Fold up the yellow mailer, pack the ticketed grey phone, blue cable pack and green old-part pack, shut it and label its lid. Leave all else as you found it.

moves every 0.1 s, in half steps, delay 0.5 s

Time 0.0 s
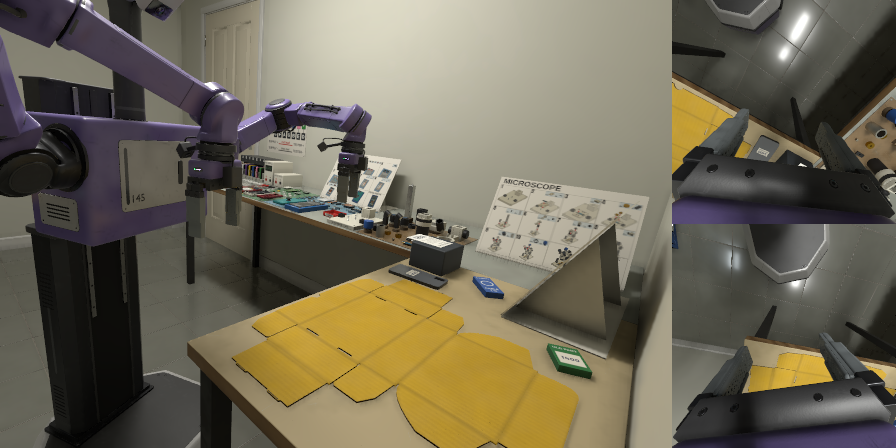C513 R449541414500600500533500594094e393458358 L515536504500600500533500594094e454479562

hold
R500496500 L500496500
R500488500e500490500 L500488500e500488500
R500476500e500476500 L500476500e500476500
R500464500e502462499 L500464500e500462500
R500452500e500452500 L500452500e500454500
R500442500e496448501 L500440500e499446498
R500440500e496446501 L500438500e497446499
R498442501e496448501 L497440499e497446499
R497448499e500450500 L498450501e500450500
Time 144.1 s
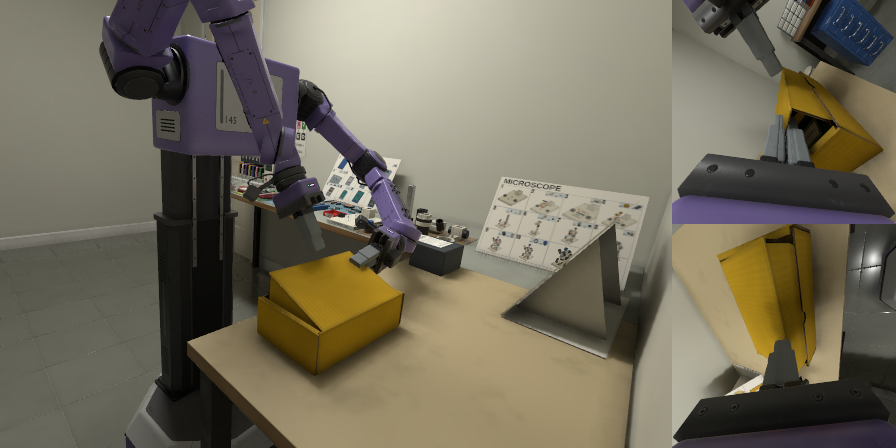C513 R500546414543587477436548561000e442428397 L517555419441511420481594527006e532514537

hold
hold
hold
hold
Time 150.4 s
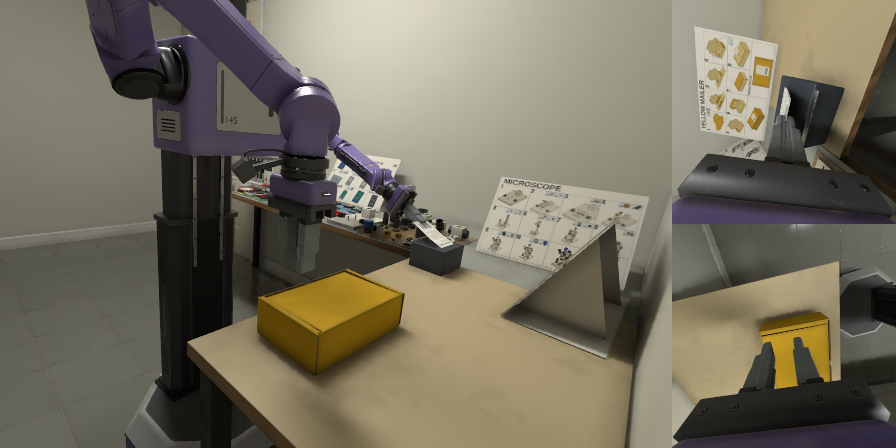C513 R492540375500600501428499569028e425436380 L575549510557547433466588533000e491490604

hold
L500498494497506497500
L501498485492514495500
L501496474486524492500
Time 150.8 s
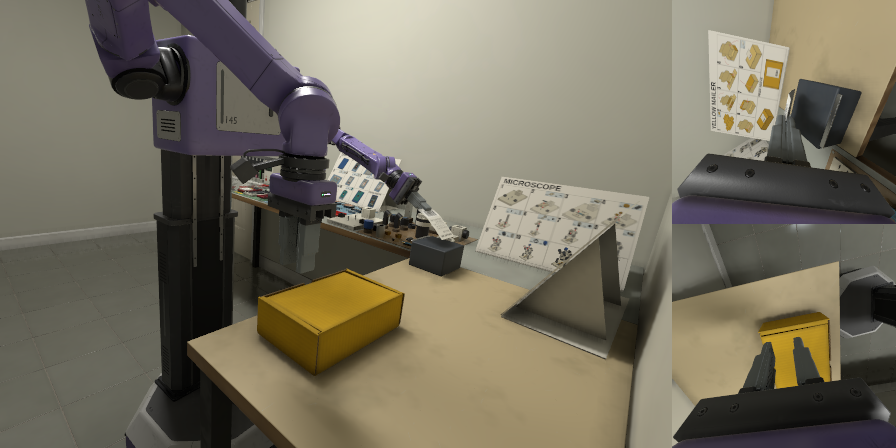C513 R492540375500600501428499569028e425436380 L576540509557547433466588533000e492487605

L501494463481532490500
L498494454477538489500
L494496443474540488500
L487496426475536490500
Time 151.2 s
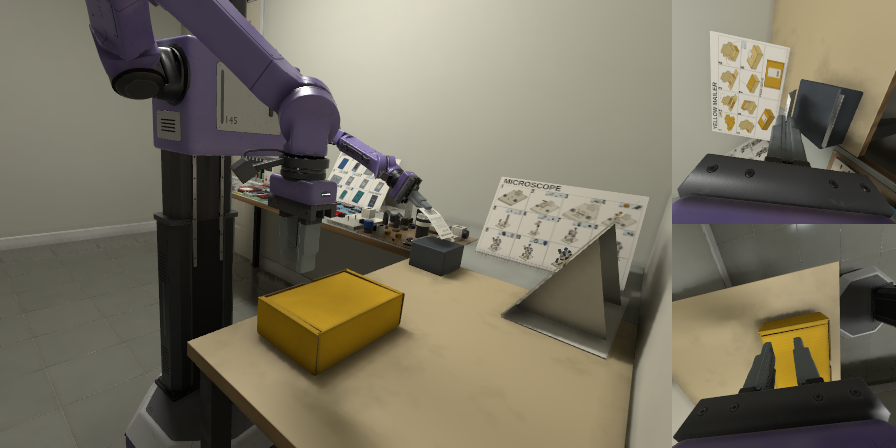C513 R492540375500600501428499569028e425436380 L576539509557547432467588533000e492486605

L484494406479528491500
L479494386487514494500
L478496376494500496500
L476498383502488499500
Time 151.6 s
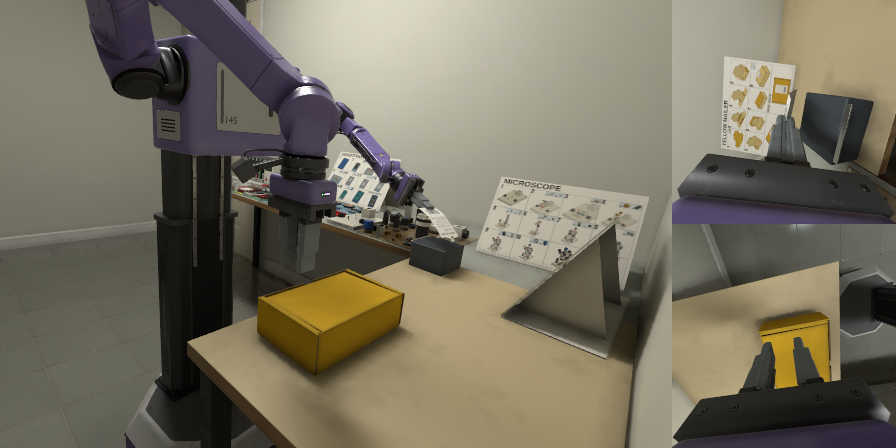C513 R492540375500600500428500569028e425436380 L576538503547536419477593529000e506472602

L474502395507480502500
L470502400510478505500
L459504396513476506500e567494409
L448506389513476506500e571492386
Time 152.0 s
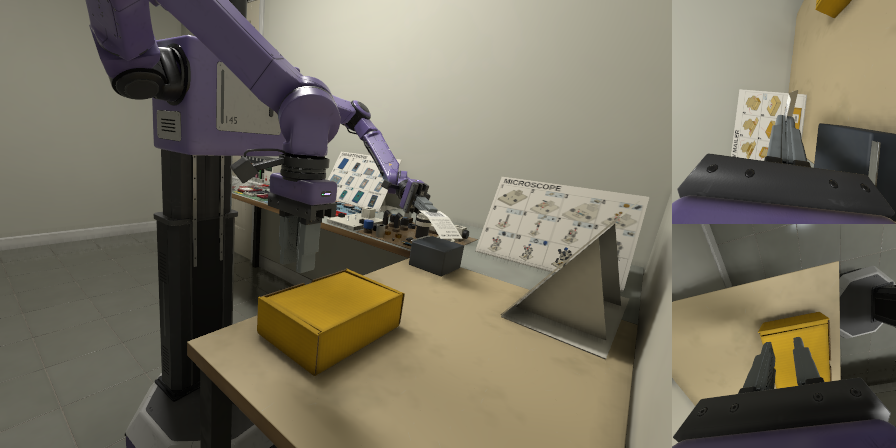C513 R492540375500600500428500569028e425436380 L574537488533523408487597519000e520472594

L438508389513478506500
L424512394513480506500
L414510400511484507500
L405508405510486505500
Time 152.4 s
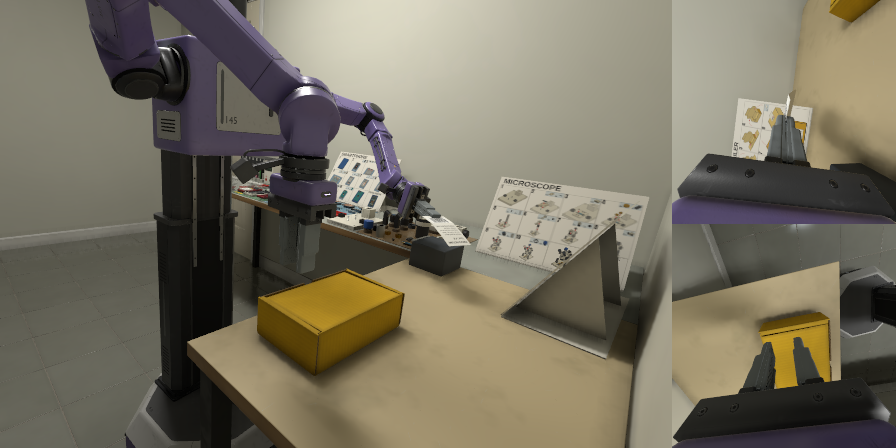C513 R492540375500600500428500569028e425436380 L570537468541524412485597519000e531474582

L402508408508488505500
L397508412508490505500
L394508415508492505500e490524363
L391506419506494504500e479526369
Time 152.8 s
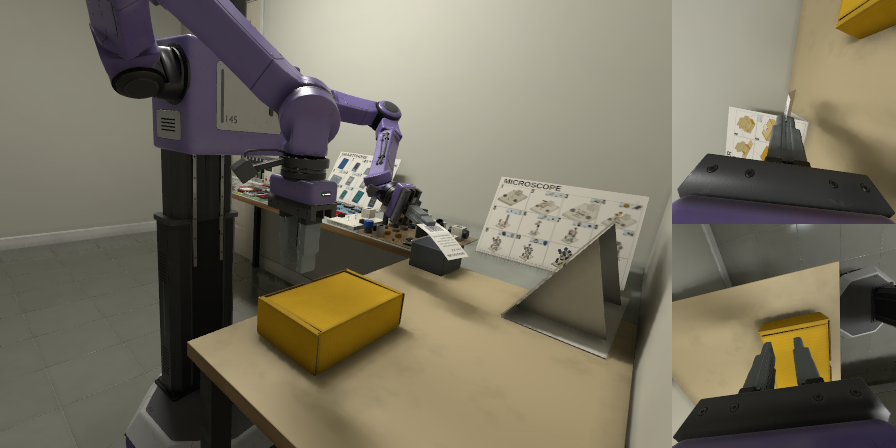C513 R492540375500600500428499569028e425436380 L561538449551531420479595523000e543473561

L390506421506494504500
L390506421506494504500
L390508421506494504500
L392508421506494504500
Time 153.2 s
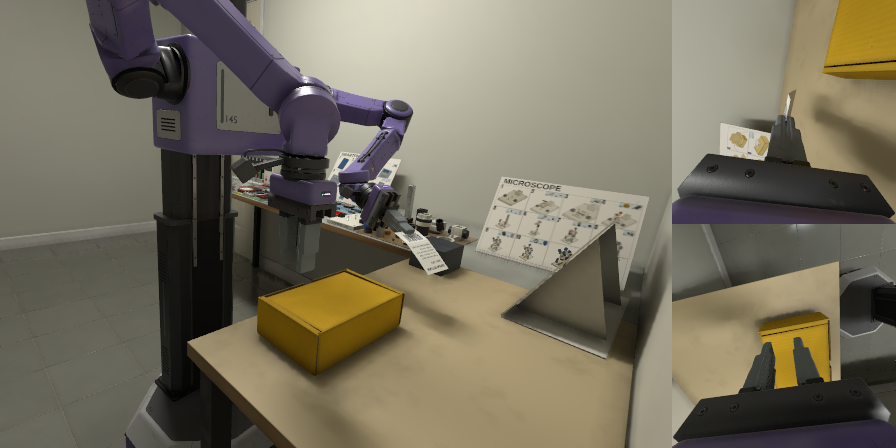C513 R492540375500600500428500569028e425436380 L545540433556537426474593527000e547474536

L393508424506496504500
L405506433506496504500e434524414
L426504450504498505500
R501500502 L452502469
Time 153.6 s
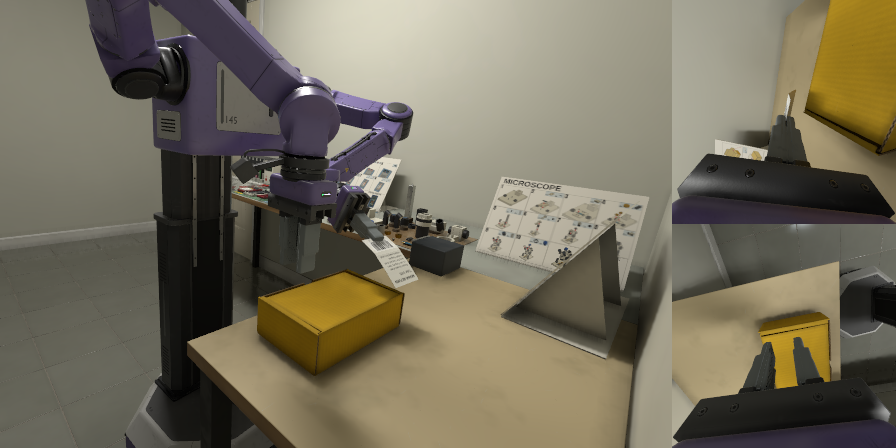C513 R492540375500600500428500569028e425436380 L526541418557541429470591529000e543478513

L477500485
hold
L499500498500500500500
L500500500
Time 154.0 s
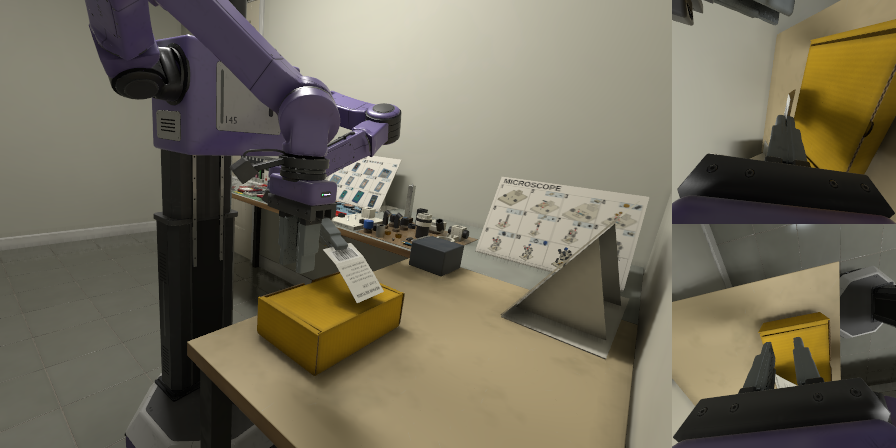C513 R492540375500600501428499569028e425436380 L508543405559545433467589531000e531482493

hold
R503502501 L500504500
R510506509 L501516502
R522512520497500499500 L500528504
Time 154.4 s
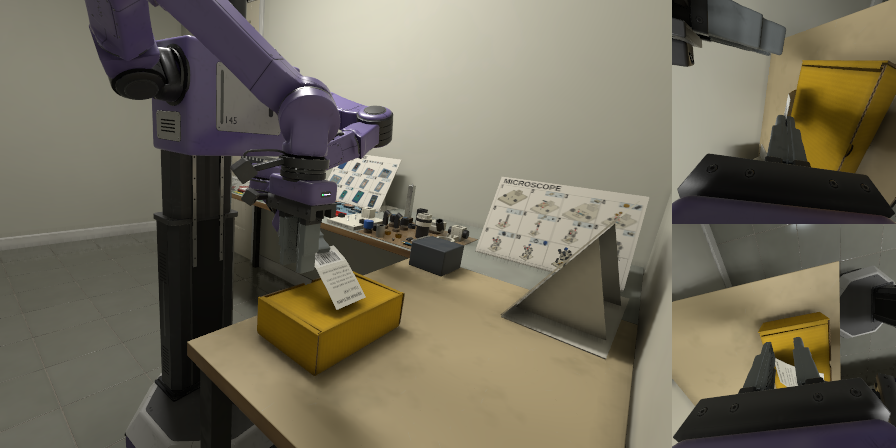C513 R492540375500600501428500569028e425436380 L501543401559547434466588532000e527484488

R538522533 L496536508
R551530545497498499500 L491540510
R559536555499498498500 L488540513
R561540556499498496500 L486542514
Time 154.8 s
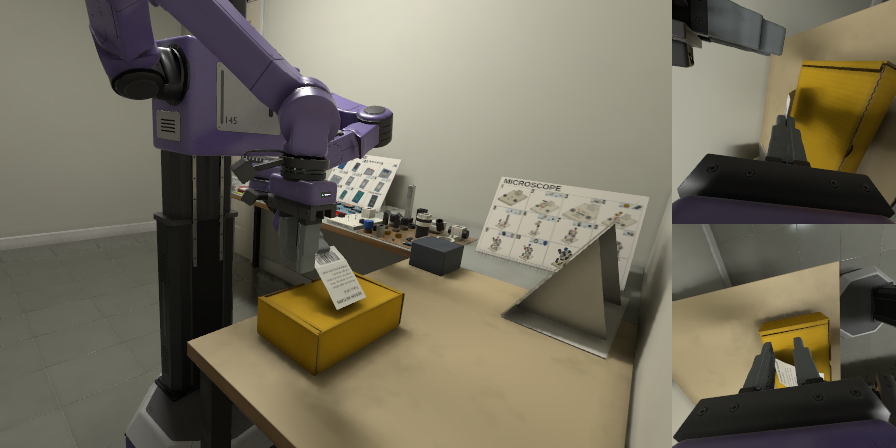C513 R492540375500600501428499569028e425436380 L501543400559547434466588532000e527484488

R554544555 L485540516
R546550549 L486538514
R529556538e542538516 L491536510
R515558529e531538510 L495530504
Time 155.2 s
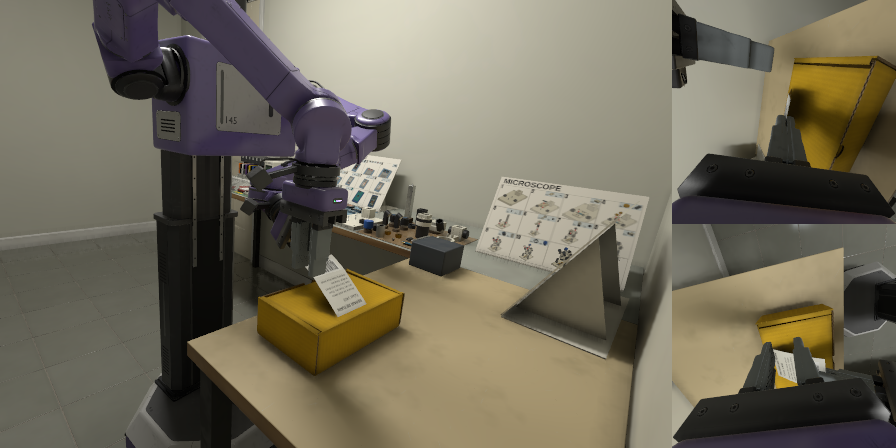C513 R498544380500600499427501569028e431437382 L501548401559547434466588532000e525487488

R504552516e518530504
R501542508e514524503
R499532503e509520501
R500522500 L500500500500500500511
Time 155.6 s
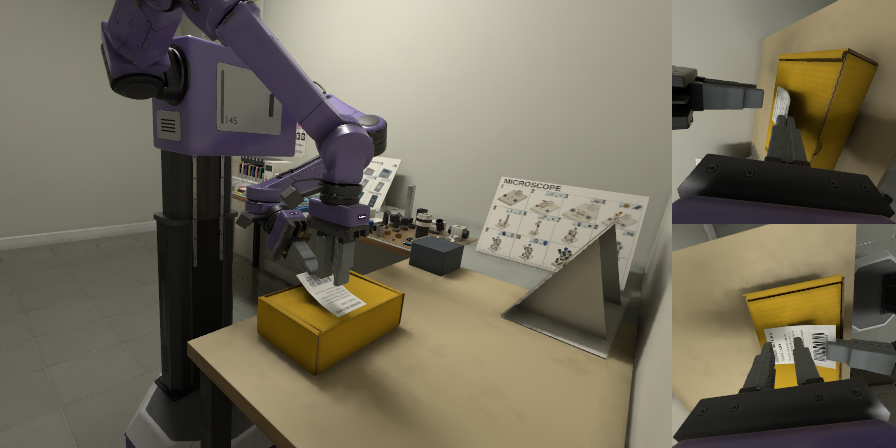C513 R507551390501600499427502568028e442442387 L498556404559547434466588532000e523490487

hold
hold
hold
R500506500500498500500
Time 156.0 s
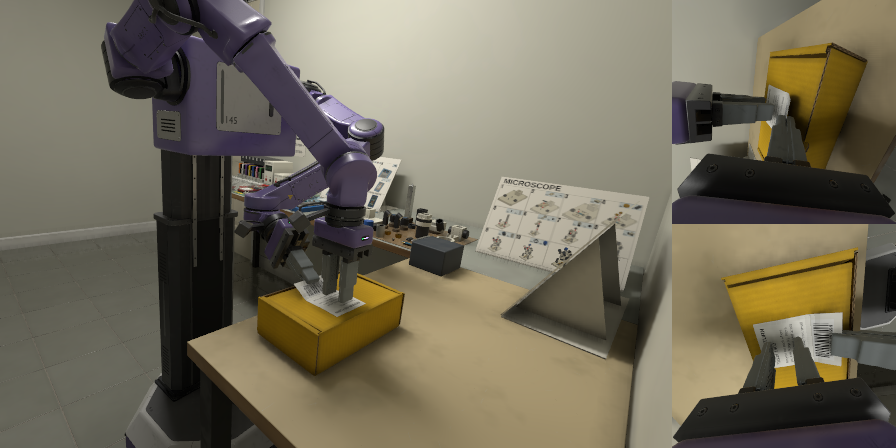C513 R509561393501600499427502568028e447448389 L498559404559547434466588532000e522492487

hold
L497496503
L488490515
R500500500 L479480531
